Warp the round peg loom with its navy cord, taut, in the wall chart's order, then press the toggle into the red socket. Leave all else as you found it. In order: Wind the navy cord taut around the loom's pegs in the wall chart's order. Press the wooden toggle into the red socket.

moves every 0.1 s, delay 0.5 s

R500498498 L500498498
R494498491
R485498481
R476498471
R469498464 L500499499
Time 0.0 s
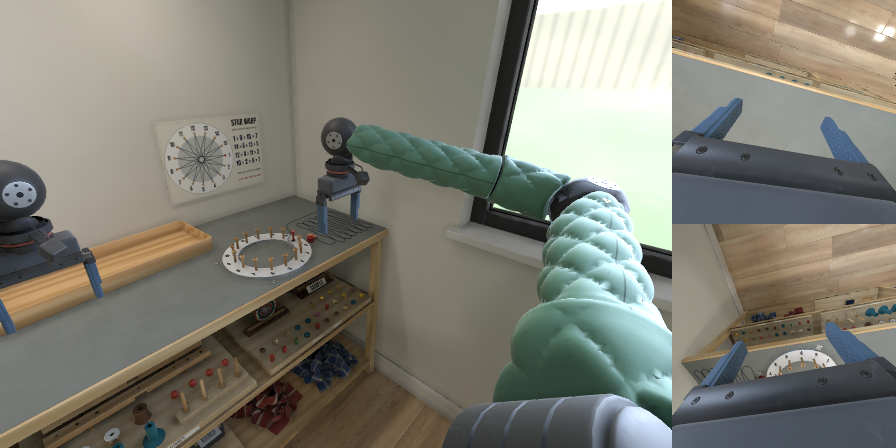C524 R506584439500600500434500425110e618551385 L384590362500600500434500425110e340549244 E451524

R470498464
R477498471
R487498482e488489506
R495498493e494491503
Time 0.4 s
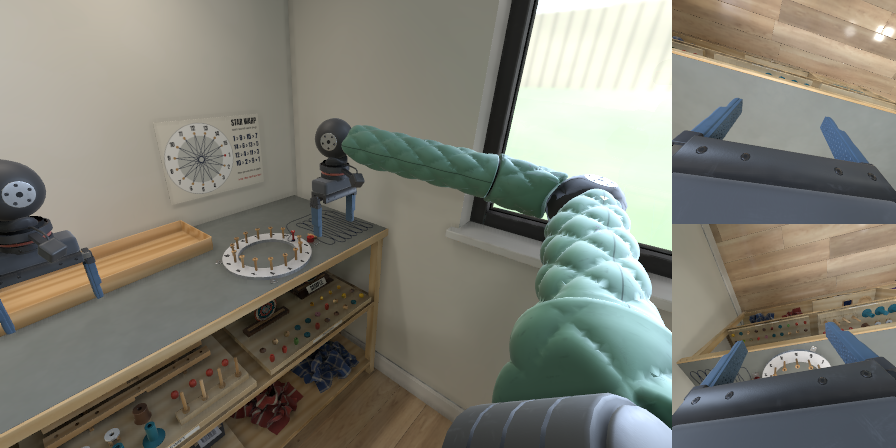C524 R499584432500600500434500425110e616548387 L384590362500600500434500425110e340549243 E451524

hold
hold
hold
R500498498
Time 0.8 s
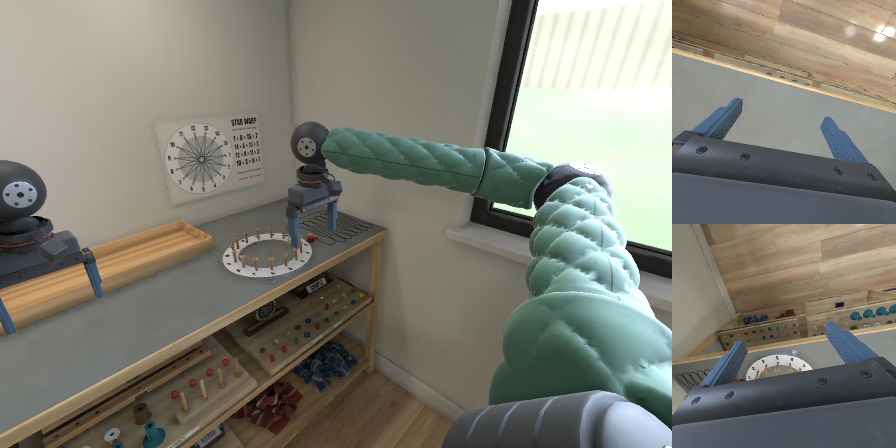C524 R490584421500600500434500425110e611544390 L384590362500600500434500425110e341549244 E451524

hold
R500496497
R500496497
R500497497
hold
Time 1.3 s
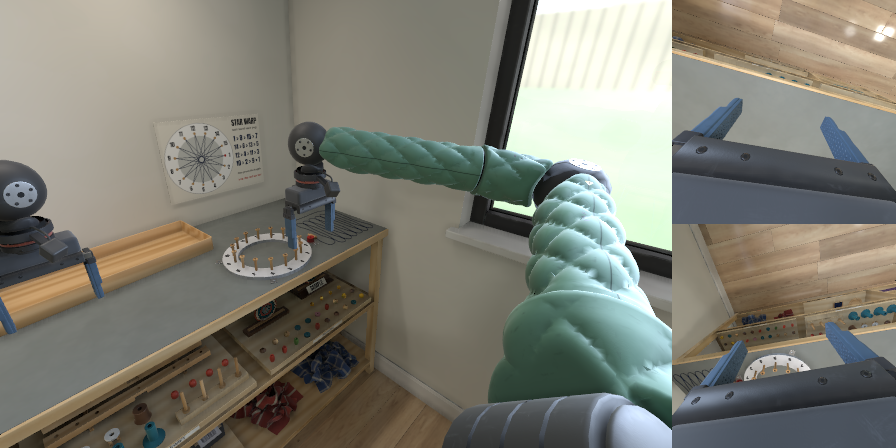C524 R489584420500600500434500425110e611543389 L384590362500600500434500425110e340549244 E451524

hold
hold
B501500499
B503499497
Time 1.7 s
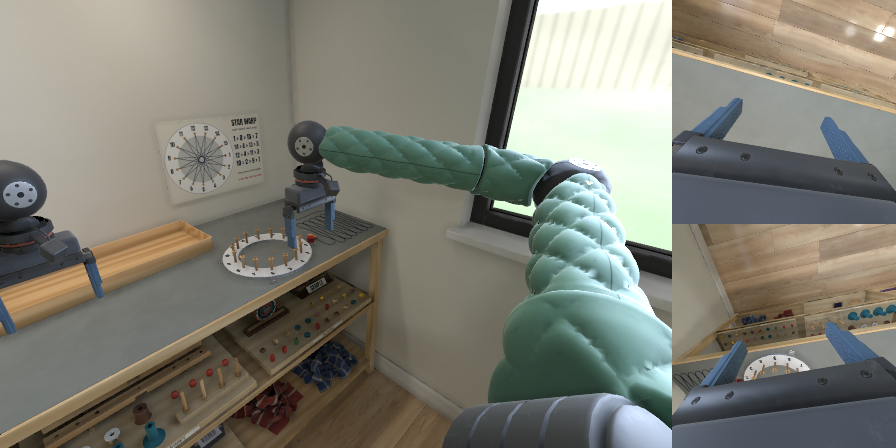C524 R489583420500600500434500425110e611543389 L384590362500600500434500425110e340549244 E451524

B506499494
B510498490
B513497487
L500499499 B516497484
B519496481
B521495478
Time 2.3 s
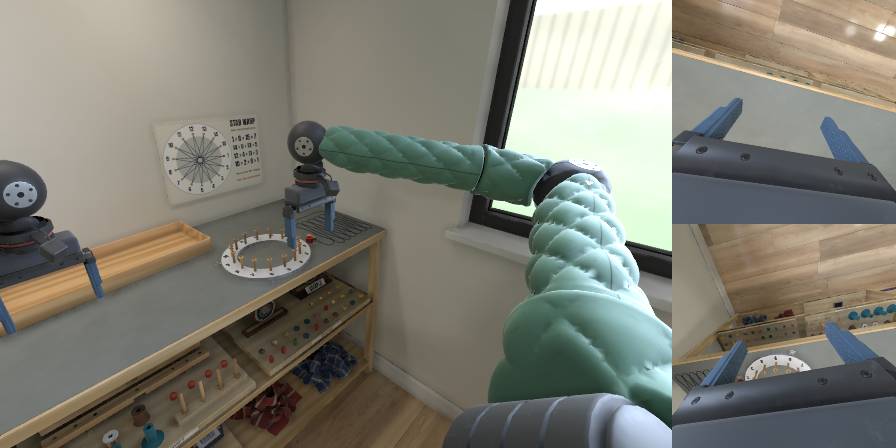C524 R489583420500600500434500425110e611543390 L384590362500600500434500425110e340549244 E451524

B523495475
B527495472
B529494471
B530493468
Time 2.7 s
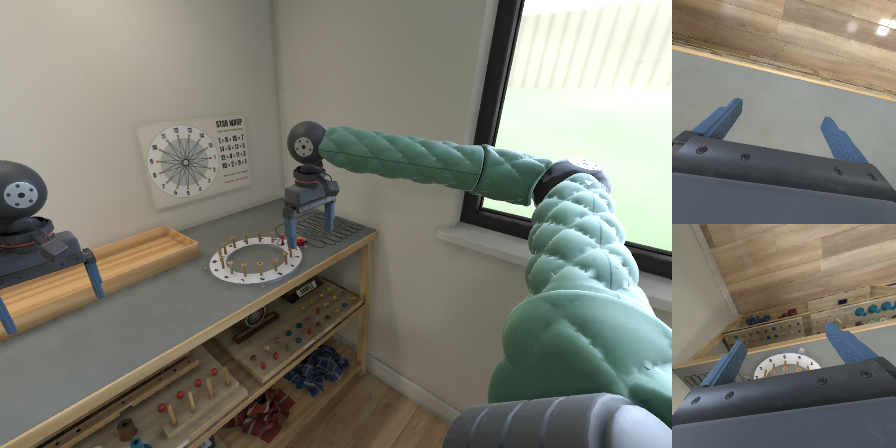C524 R489583420500600500434500425110e611543390 L384590362500600500434500425110e340549244 E451524

B531493467
B534492465
B535492465
B535492464
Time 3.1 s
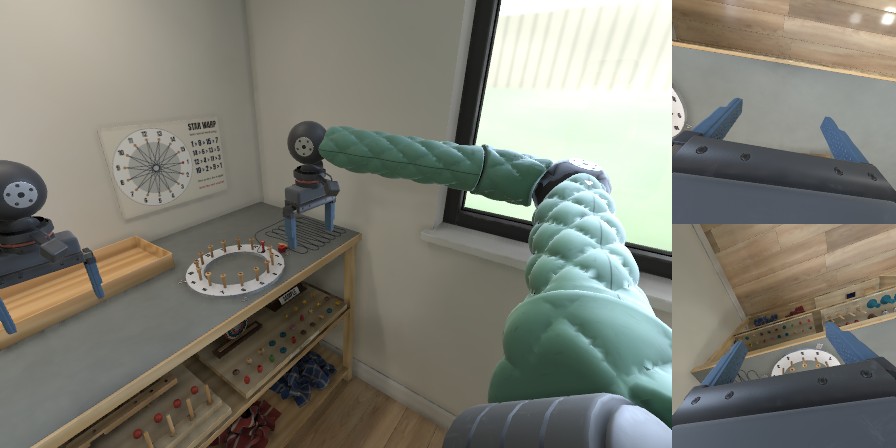C524 R489583420500600500434500425110e611543390 L384590362500600500434500425110e340549244 E451524

B535492463
B537492462
B536492463
B535492463
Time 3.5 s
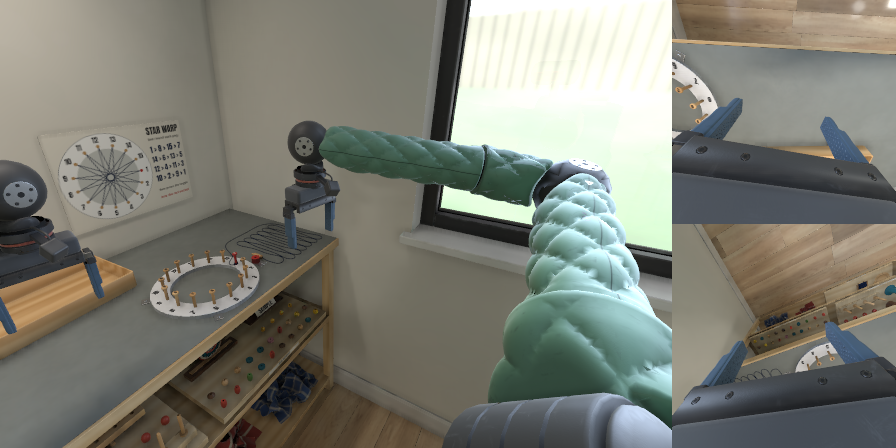C524 R489583420500600500434500425110e611543390 L384590362500600500434500425110e340549244 E451524

B535492464
B534492465
B533492466
B532493467
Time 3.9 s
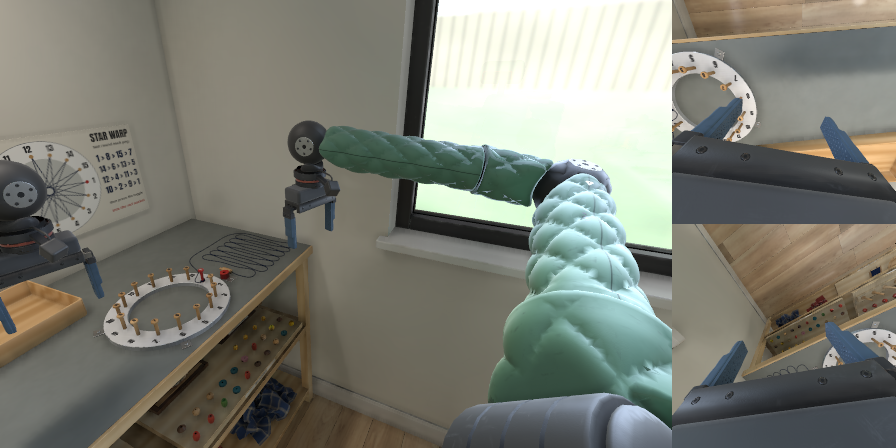C524 R489583420500600500434500425110e611543389 L384590362500600500434500425110e341549244 E451524

B530493469
B529494470
B526494473
B523495476
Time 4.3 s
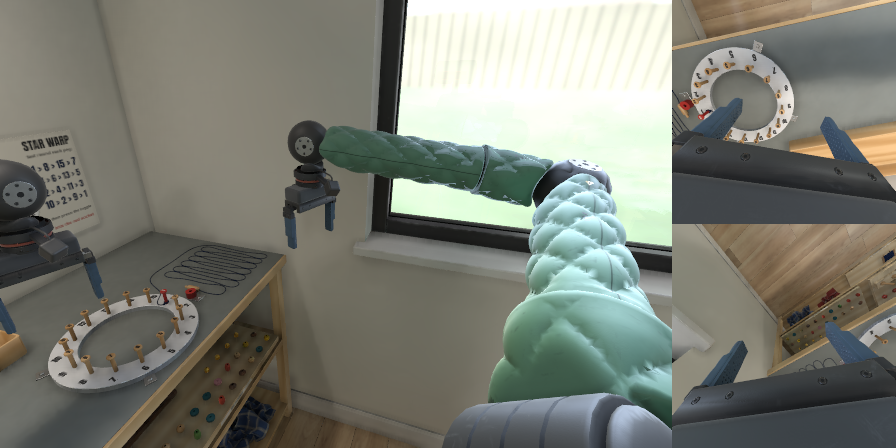C524 R489583420500600500434500425110e611543389 L384590362500600500434500425110e340549244 E451524

B521496479
B518496481
B515497484
B512498487
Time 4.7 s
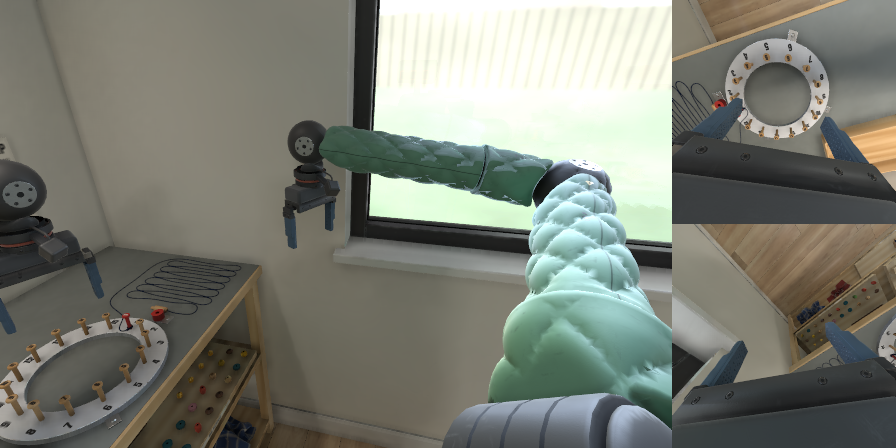C524 R489583420500600500434500425110e612543389 L384590362500600500434500425110e341549243 E451524

B510498490
B506498494
hold
hold
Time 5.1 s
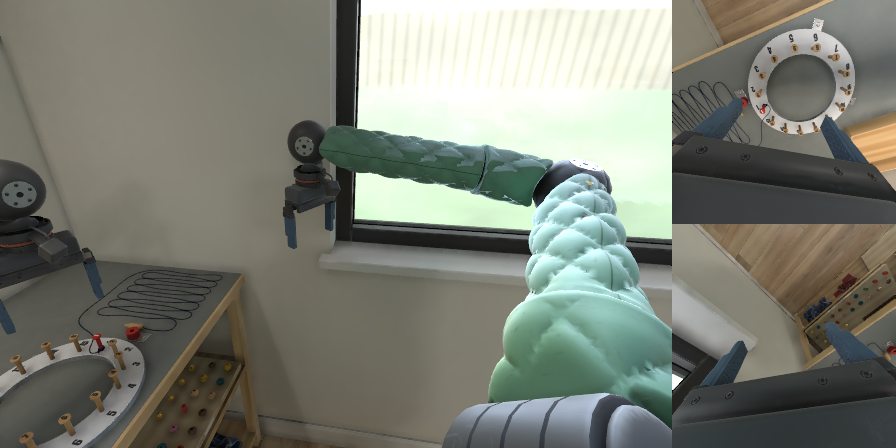C524 R489583419500600500434500425110e611543389 L384590362500600500434500425110e340549243 E451524

hold
hold
hold
hold
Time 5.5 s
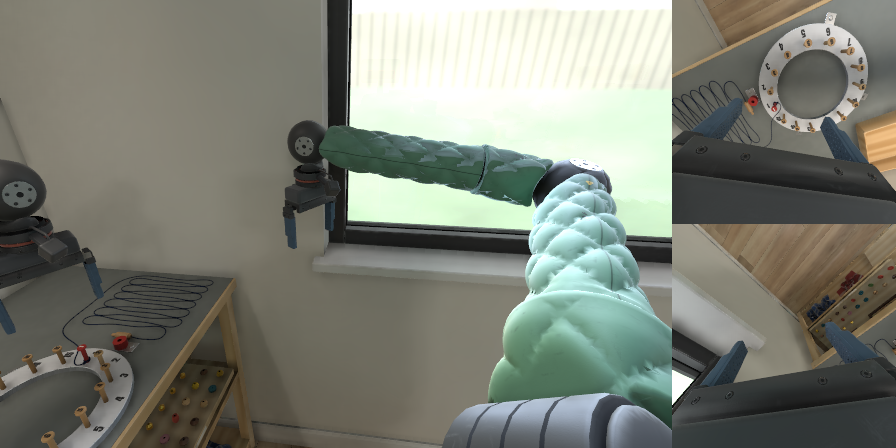C524 R489583419500600500434500425110e612543389 L384590362500600500434500425110e341549243 E451524

hold
hold
hold
E514501
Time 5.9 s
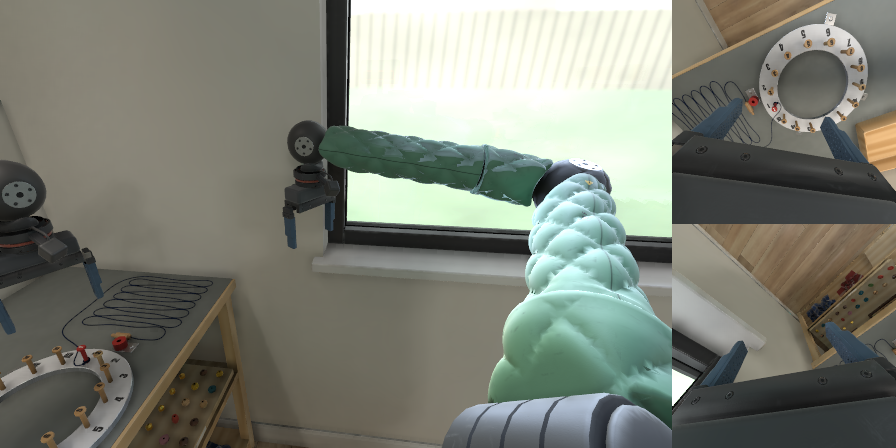C524 R489583420500600500434500425110e611543390 L384590362500600500434500425110e340549244 E451524

E541503
E575506
E604508
E620510
E617510
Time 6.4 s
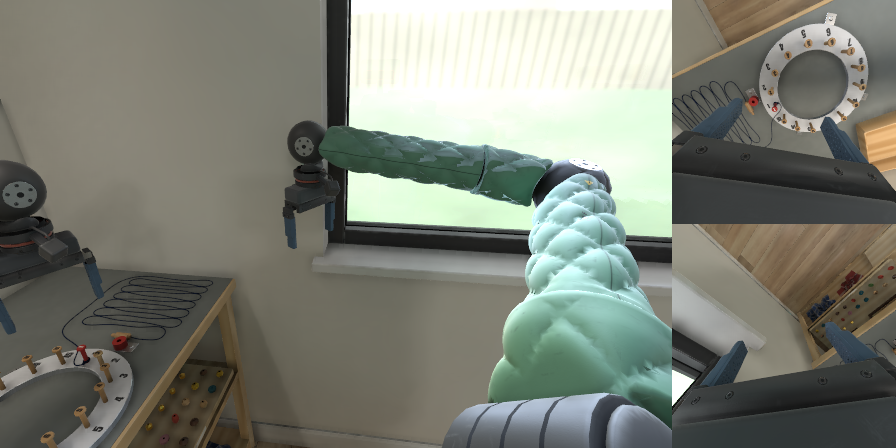C524 R490583420500600500434500425110e612543389 L384590362500600500434500425110e340549244 E451524

E597508
E564505
hold
hold
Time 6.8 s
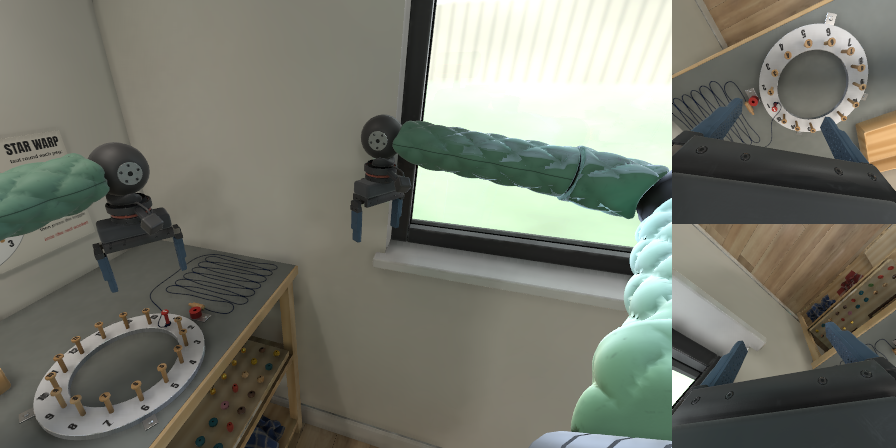C526 R552583414500600500414500450110e657543346 L433590394500600500414500450110e354548296 E470526

hold
hold
hold
hold
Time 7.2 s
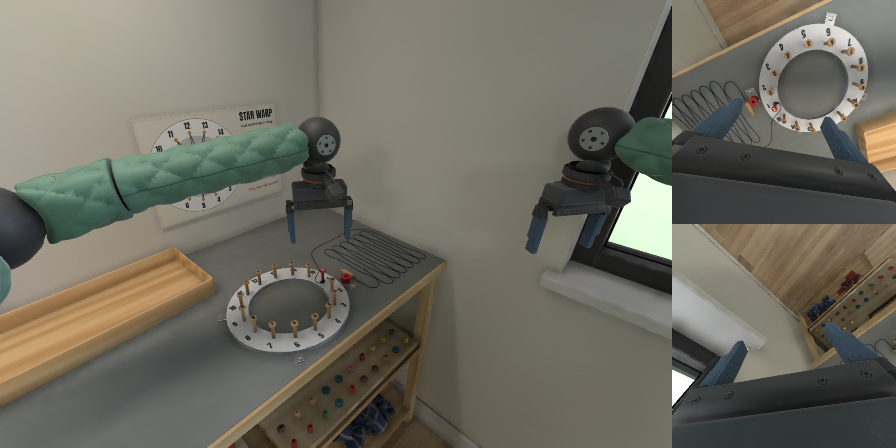C528 R620582382500600500401500487110e691542278 L503589408500600500401500487110e392548349 E493527

R490501508500494500460 L488495496500491497460
R479503519500487500460 L476491494500480493460
R467504530500481500460 L462486493499470489460
R461506537500477500460e476470550 L456484490497464487460e454510477
R457508542501473500460e469469556 L451481489494459486476e447509473
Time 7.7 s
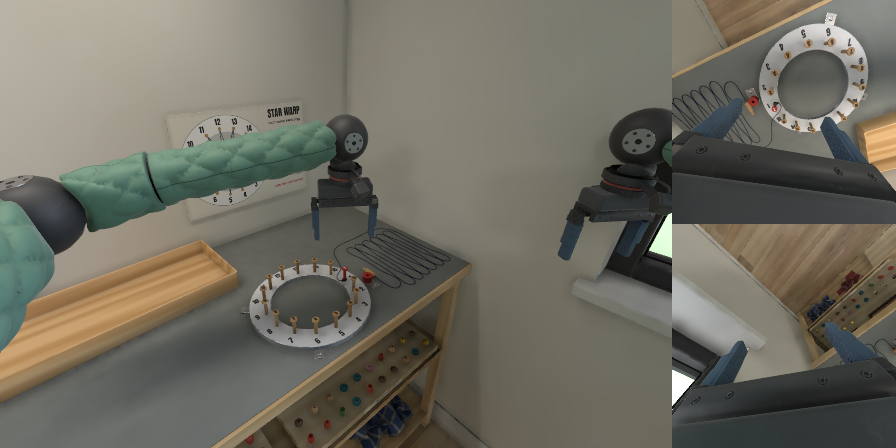C528 R624582379500600500401500490110e692542273 L507589408500600500401500490110e395548351 E494528

R456508543501472500460e466473557 L451481488492458485500e450511468
R456509544501471500479e462480559 L450480488490458485500e450512466
R456509544501471500500e460487558 L451480488488460485500e454511464
R455509545501471500500e456490558 L453480489486462485500e458510464
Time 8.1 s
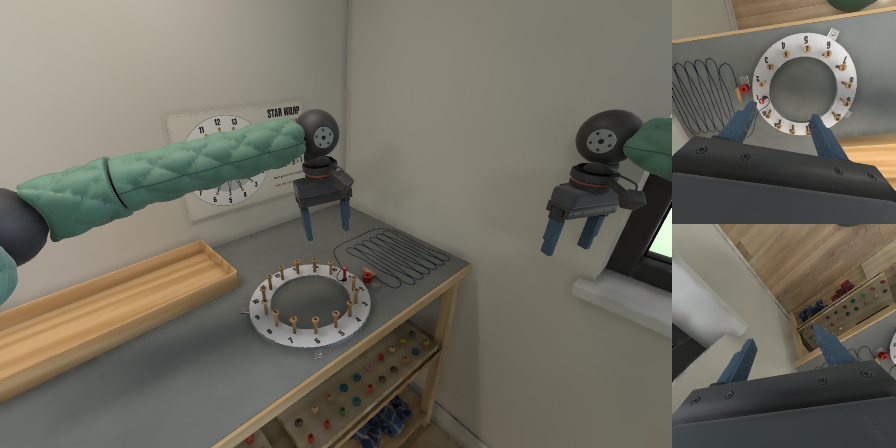C528 R611585391500600499407499464067e685532288 L493584405514599501414513450055e376551343 E494528

R455508545501471500500e454492555 L458483490486467486500e465509467
R455509545501471500500e452498554 L467486492488475489500
R455509545501471501500e450504553 L476490494491483492500
R456508545501472501500e448507550 L489494496495491496500
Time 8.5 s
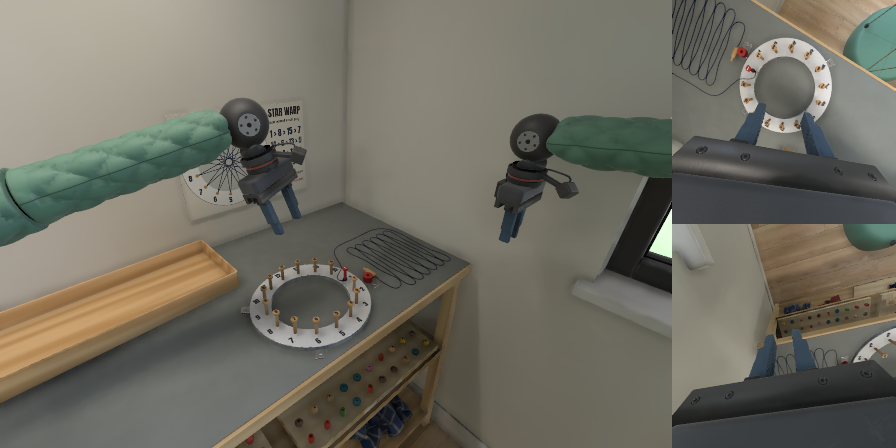C528 R593590410500600499431500428024e671522311 L473576400535594503464516408050e354554327 E494528

R457509545501472500500e445510548 L497497498
R456508544501471500500e443513546
R457508543501471500500e442515542
R456508544501472500500e438518540
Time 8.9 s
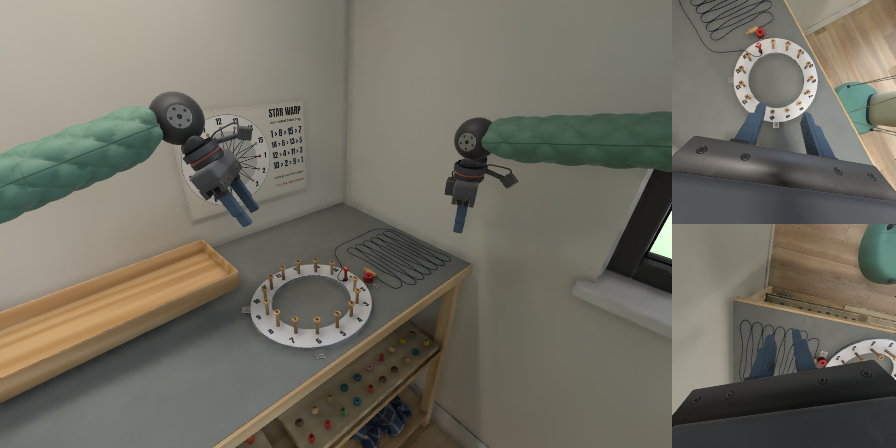C528 R574595430500600499468499405024e653520332 L458571397549587503504502400050e341556314 E494528

R455508545501471500500e432522540
R455508545501471500500e430527536
R458509543502473500500e428528533
R465513539502477500500e431530527
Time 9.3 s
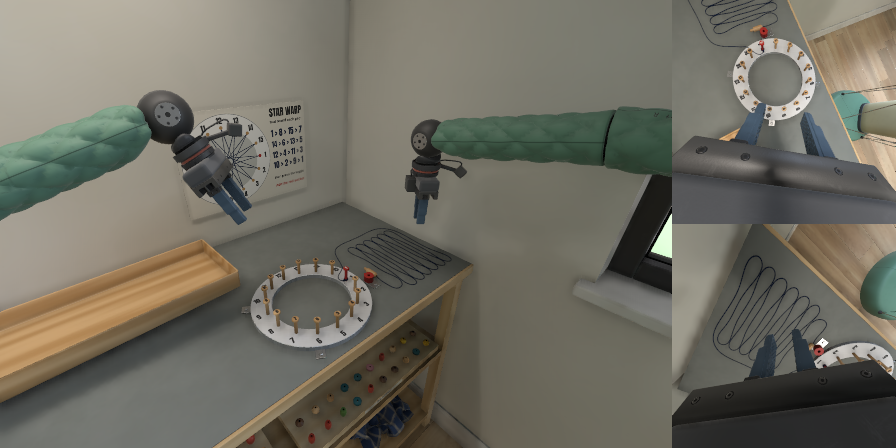C528 R554599450500600499511499401024e631524349 L458570397550587503507500400050e340556312 E494528

R474516533501483500500e435531521
R484523527501491500500e442533517
R490527523
R495525519
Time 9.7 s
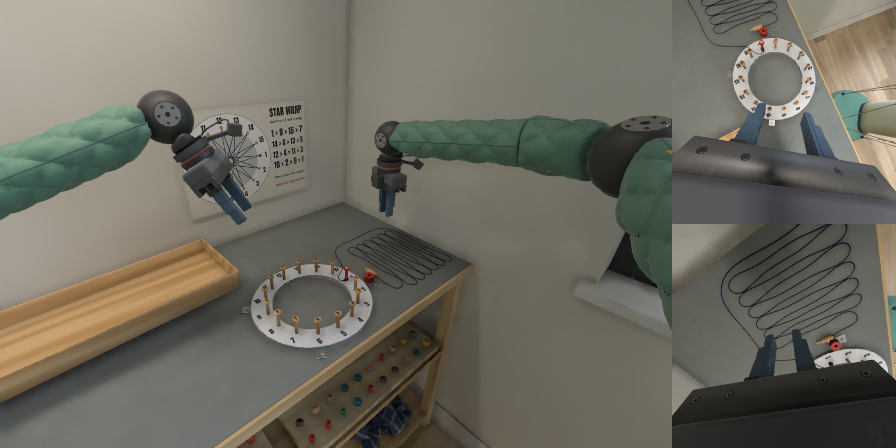C528 R535604469500600499551499414024e604532363 L458570397550587503507500400050e341556312 E494528

R498519513
R501509506
hold
hold
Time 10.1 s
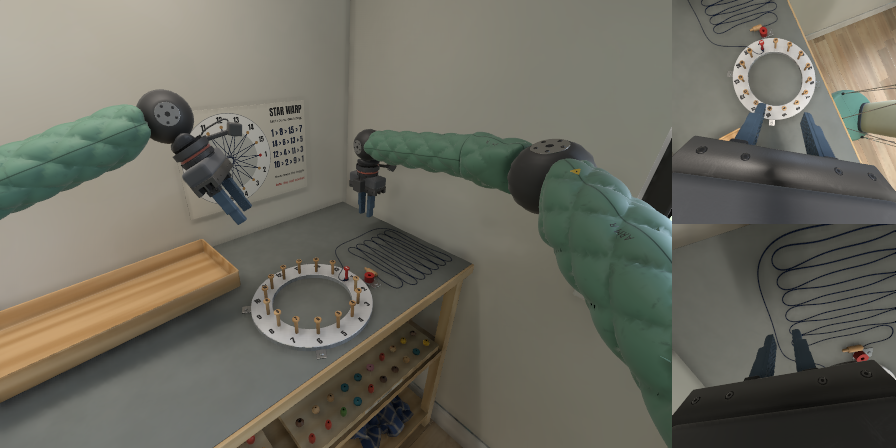C528 R525615482500600499565499424024e584542370 L458570396550586503507500400050e341556312 E494528

hold
R502499499
hold
hold
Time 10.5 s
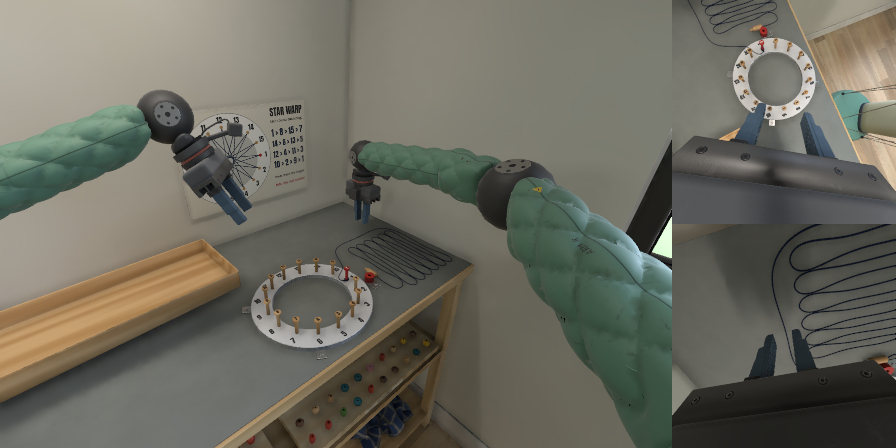C528 R524620486500600500564500424024e578547371 L458570396550586503507500400050e341556312 E494528

L502498499
hold
hold
hold
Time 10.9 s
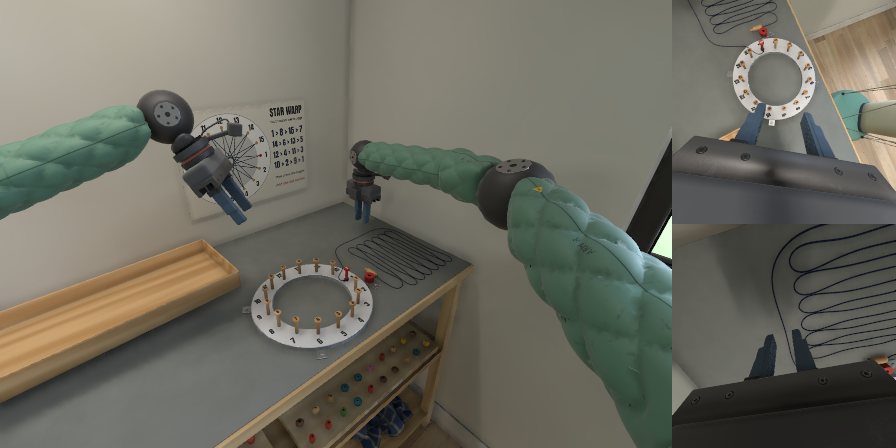C528 R524620486500600500564500423024e578547371 L458570396550586503507500400050e341556312 E494528

R501510500500503500500
R501522500500505501500
R501527500500504501500
R501523499500503500500 L502498499
R500519498e474522501
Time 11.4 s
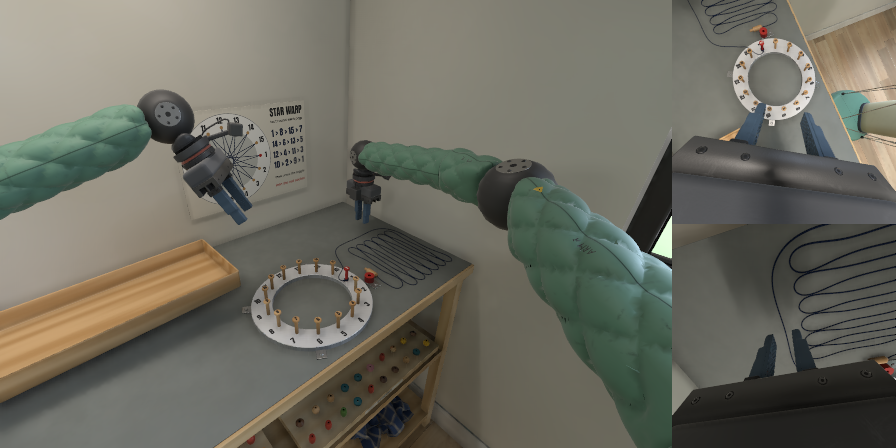C528 R524620486500600500564500423024e578547371 L458570396550586503507500400050e341556312 E494528

R501514498e475519501
R501510498
R501507497
R501507497
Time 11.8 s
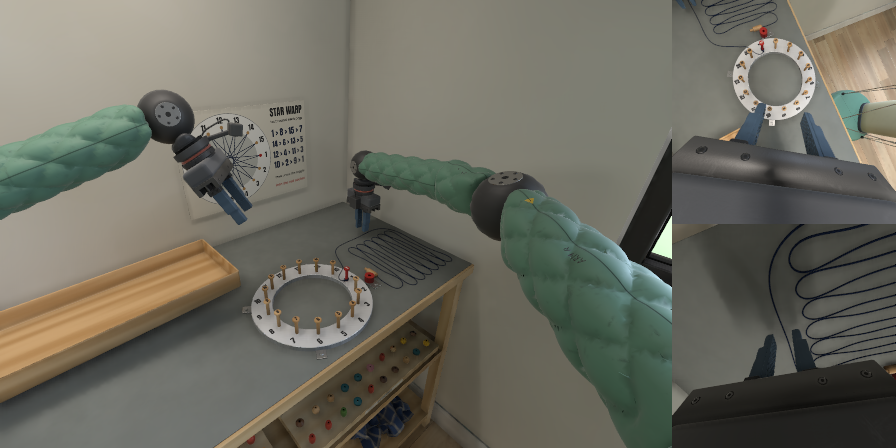C528 R525631487500600500559500420024e575554371 L458570396550586503507500400050e341556312 E494528

hold
hold
hold
R501503498
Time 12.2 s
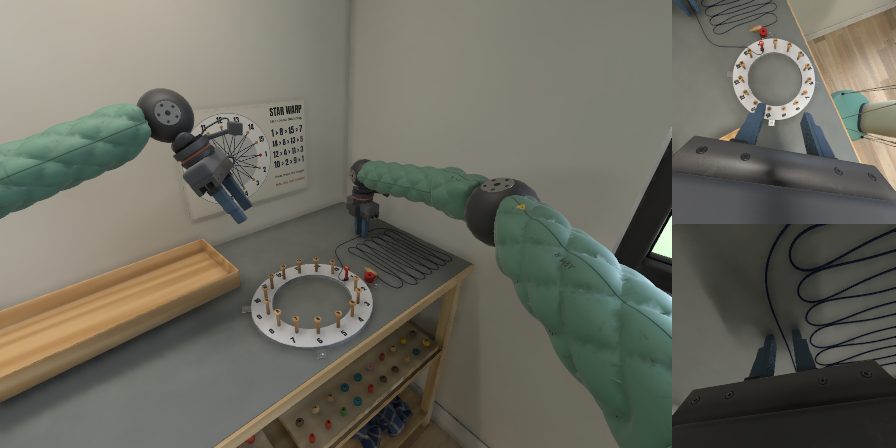C528 R524635488500600500559500419023e574556372 L458569396550586503507500400050e341556313 E494528

R501500498500500500496
hold
hold
R501499497500500500496
hold
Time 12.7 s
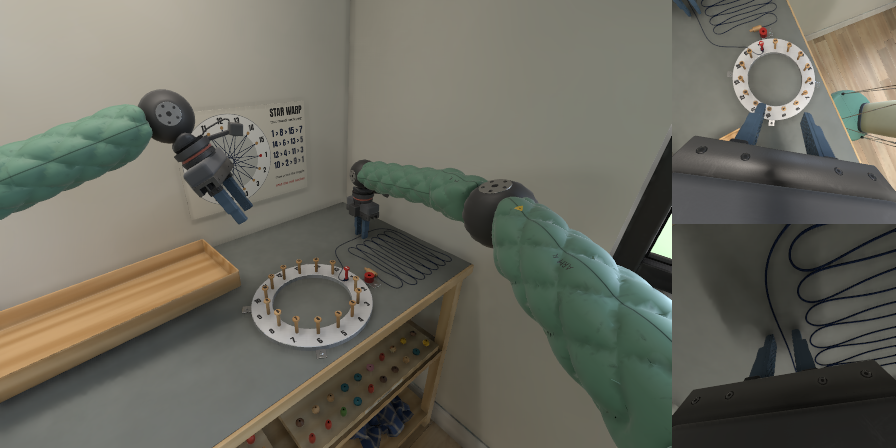C528 R524635488500600500559500419023e573556372 L458570397550586503507500400050e341556313 E494528

R502499497500500500496
hold
R502499498500500500497
hold
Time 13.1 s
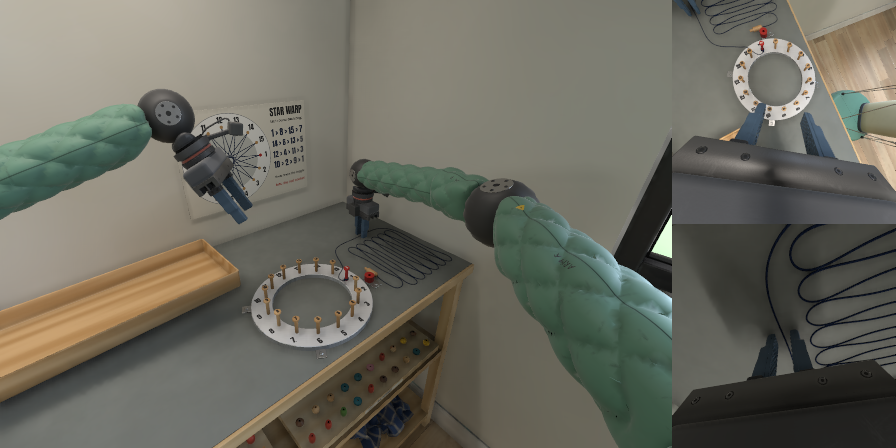C528 R524635488500600500559500419016e574556371 L458570397550586503507500400050e341556313 E494528

R501499498500500500497
hold
hold
hold
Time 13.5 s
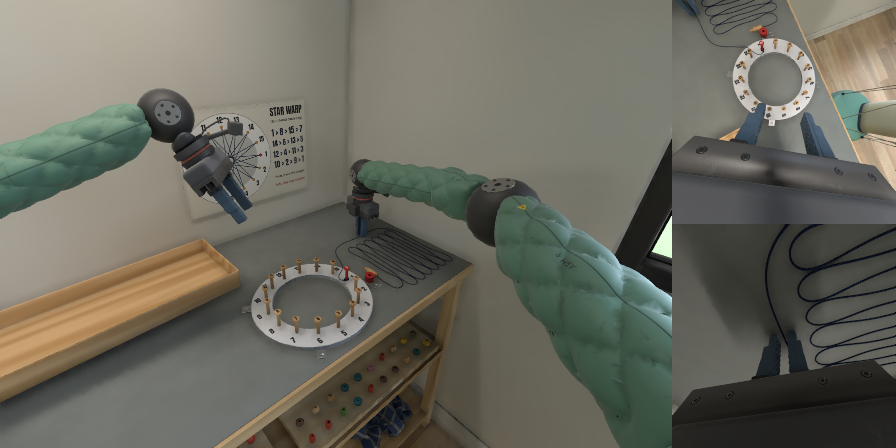C528 R524635487500600500559500419007e574556371 L458570396550586503507500400050e341556312 E494528

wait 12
R502487492
R503474487
R504462483e511482498
R503457480501499501500e515477497
R504456478506494504500e533477493
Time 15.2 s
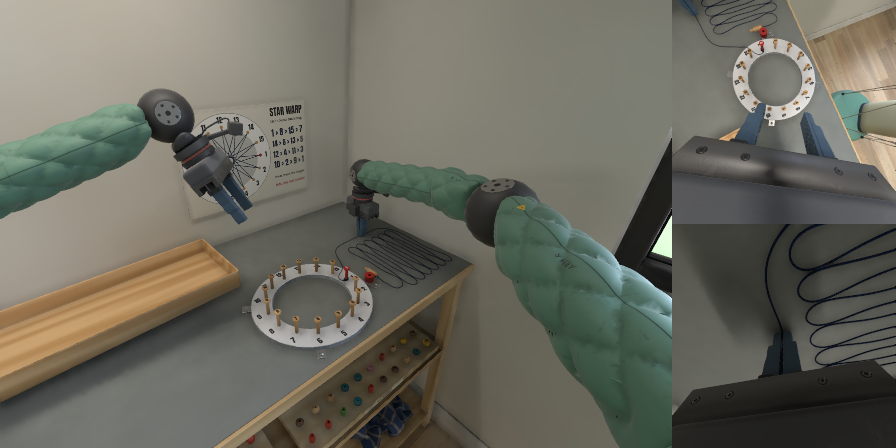C528 R524635487500600500559500419002e574556371 L458570396550586503507500400050e341556312 E494528

R504457477511488508500e548478487
R507460476517482512500e561479480
R506461475522477514500e567486474
R507461473527475513500e569496470
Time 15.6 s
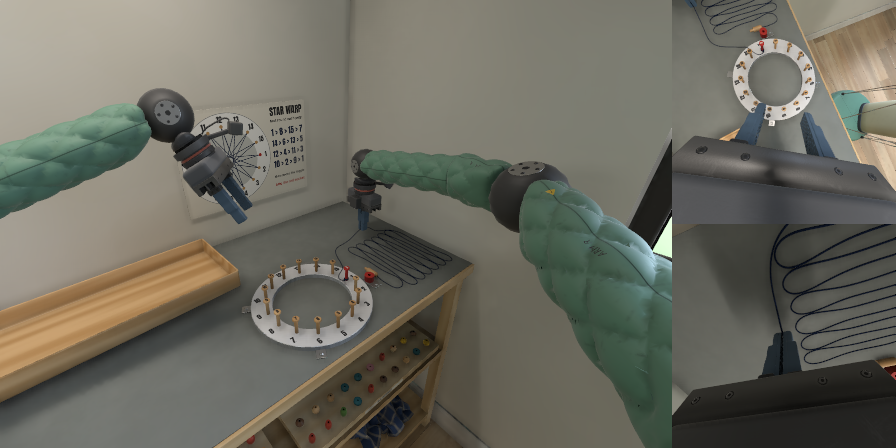C528 R525621481500600501560501420002e586545369 L458570396550586503507500400050e341556312 E494528

R505462473529476511500e563506469
R503467478531479511500e555512470
R502476483533481511500
R501484486533484509500
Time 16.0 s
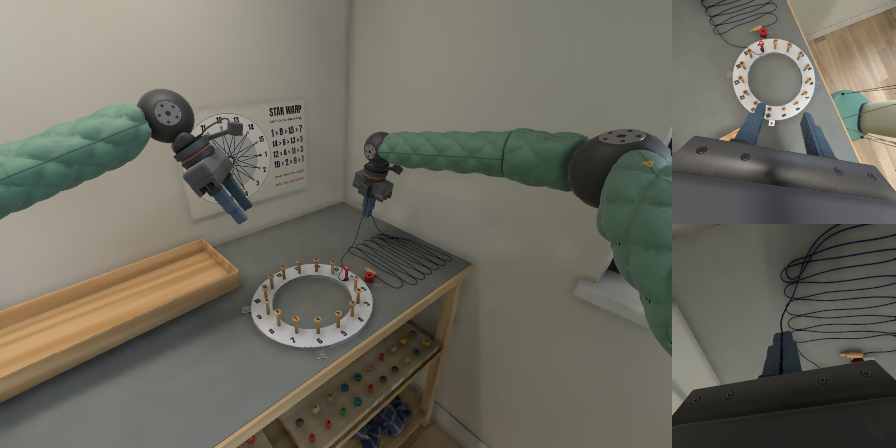C528 R527604471482596523576529441002e616532359 L458570396550586503507500400050e341556312 E494528

R500487488531488508500
R499488489530490507500
R499490490524493505500
R498492491520495504500
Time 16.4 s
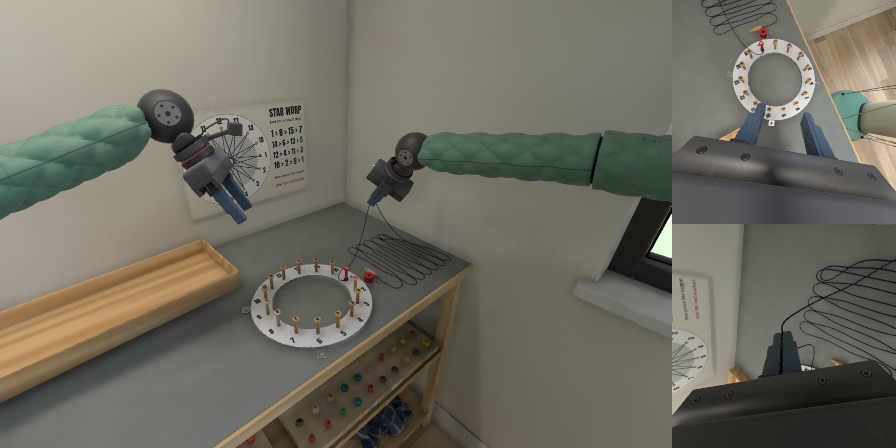C528 R528591462456572553581558488002e643534344 L458570397550587503507500400050e341556313 E494528

R499492492519496504500
R500493492518497503500
R500493492517497503500
R500493493516498503500
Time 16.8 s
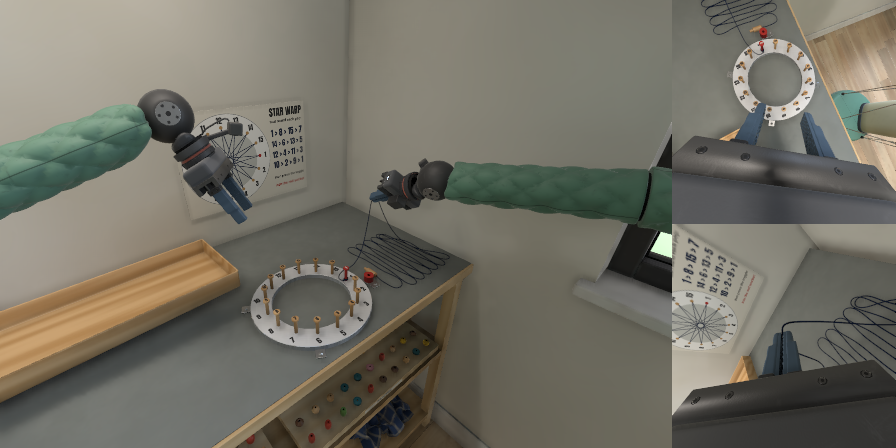C528 R528586458442542570574562525002e655546336 L458570397550587503507500400050e340556313 E494528

R501493494516499503500
R501493494517500503500
R501493493517500503500
R501494493516500502500
